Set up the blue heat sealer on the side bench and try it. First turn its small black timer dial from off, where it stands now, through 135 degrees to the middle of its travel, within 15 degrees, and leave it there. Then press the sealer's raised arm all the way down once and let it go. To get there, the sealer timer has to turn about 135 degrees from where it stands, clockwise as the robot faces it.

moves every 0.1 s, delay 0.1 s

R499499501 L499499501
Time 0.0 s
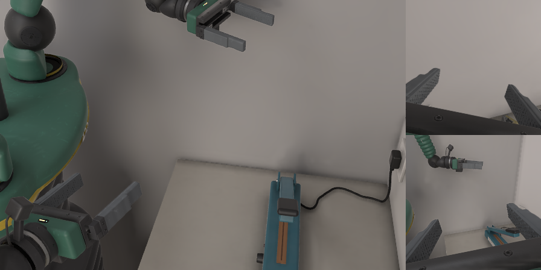C535 R463642418547507588587477456110e404567378 L532623519582507443443512419110e437553539

Re491503497
Re477508492
R498498501e466513489
Re462516488
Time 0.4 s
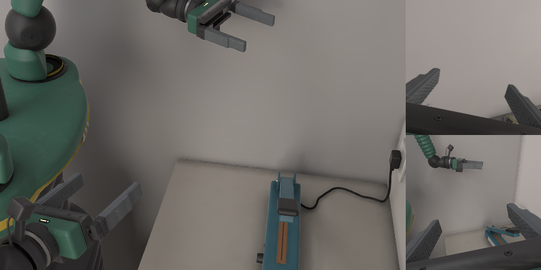C535 R464643418547507588587477456110e400568376 L532623519582507443443512419110e437553539

Re461520489
Re461524489
Re461529490
Re462532491
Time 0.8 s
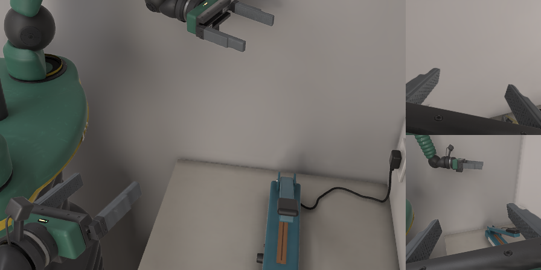C535 R463642418547507588587477456110e384577371 L532623519582507443443512419110e437553539

Re463536493
Re465539494 L498498502
Re468542496
Re471543498
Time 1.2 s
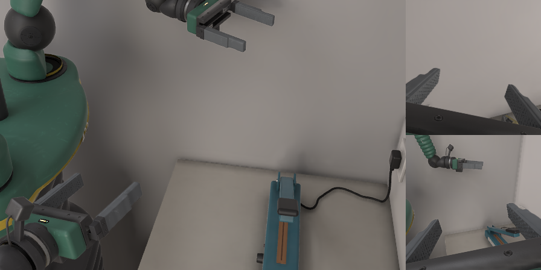C535 R463642418547507588587477456110e369591368 L532623519582507443443512419110e437553539

R499498502500500500460e475546499
R503503505498500502460e487532498
R509511509496500505460e505510494
R518522516494500510460e524493488
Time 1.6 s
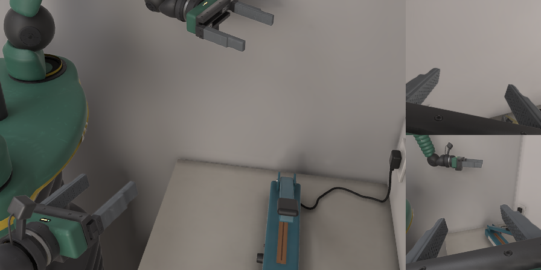C535 R464644418547509588587478456082e360608367 L532623519582507443443512419110e437553539

R526531522493499513461
R531536526491499514500
R532537527490500514500
R531537527488502512500
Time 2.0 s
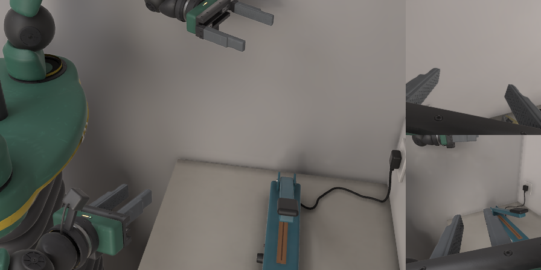C535 R476657427542526587591489459036e374605360 L532623519582507444443512419110e437553539

R530537527487503510500
R530537527486504509500
R530538526484505508500
R530538525483507506500
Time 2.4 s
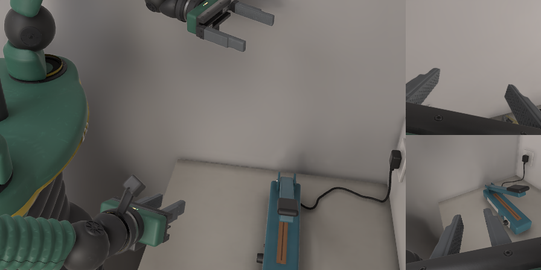C535 R489673438540546579590495457036e399599357 L532623519582507444443512419110e437553539

R530537524483509505500
R528535523483511503500
R526533522484512502500
R524531522485513501500
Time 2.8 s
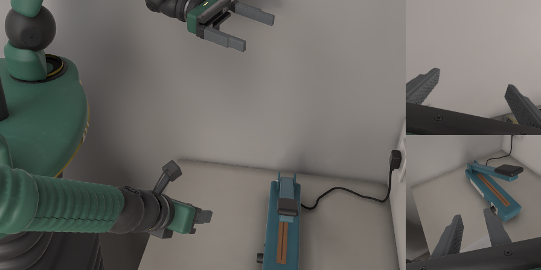C535 R502689448545565561585490448036e426594363 L532623520582507444443512419110e436553539

R522529521485514500500e563498540
R519527520486515499500e560504545
R517526519487515498500
R514526518487516498500
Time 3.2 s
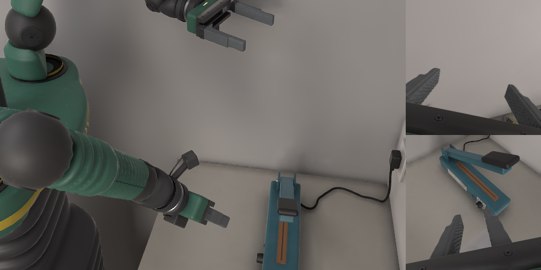C535 R511701457555574539573479435036e451594377 L532623520582507444443512419110e436553539

R512525516488516497500e547518555
R510524514488516497500e541522556
R509522513489516497500e533527553
R507522512489516496500
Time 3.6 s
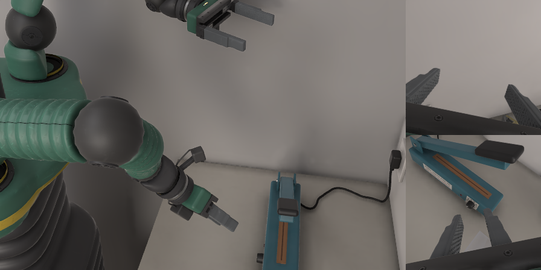C535 R516711464563576517559467426036e469602398 L532623520582507444443512419110e436553539

R506521510490517496500
R504519509490517495500
R503517508491517495500
R502517508492517495500
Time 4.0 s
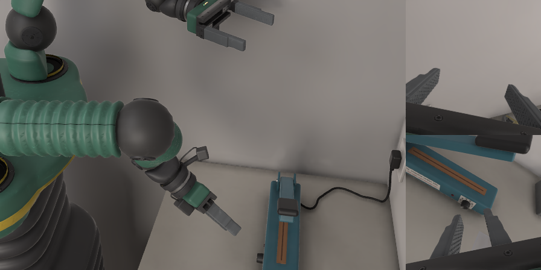C535 R519720468568573491539454420036e479616418 L532623520582507444443512419110e436553539

R501516508494517494500
R500515508495517494500
R500513507496517494500
R499512506498516494500
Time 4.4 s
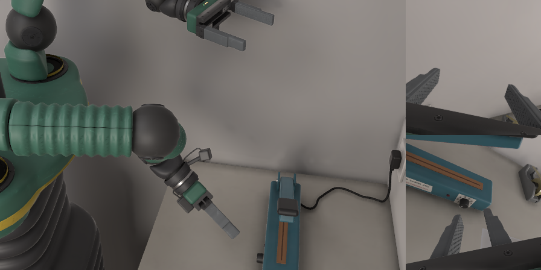C535 R521728473568565465511444418036e480630436 L532623520582507444443512419110e436553539

R499511504499515494500
R499508503500512495500
R499505502501509496500
R500502501501505497500
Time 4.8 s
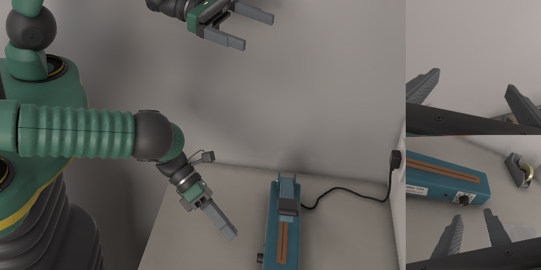C535 R521733475564559452492442419036e476640448 L532623520582507444443512419110e436553539

hold
R499499499
hold
hold
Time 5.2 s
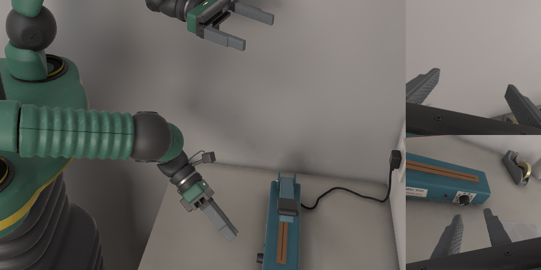C535 R521734475564558449487443419036e475643450 L532623520582507443443512419110e436553539

hold
hold
R499497499
R498497498
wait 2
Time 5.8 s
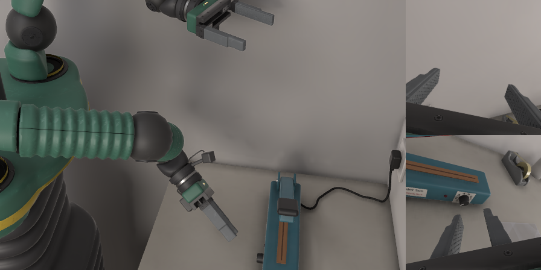C535 R520733475564558449487443419036e476642450 L532623520582507443443512419110e436553539

R499498499
hold
R501500499
R508506499
R517514498
R523520494
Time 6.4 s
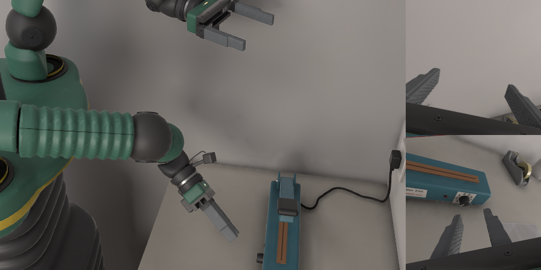C535 R522734475564558449487443419036e475643450 L532623520582507443443512419110e436553539

R525523490501500500500
R522519488
R516514488501500500500
R510509491 L498498498
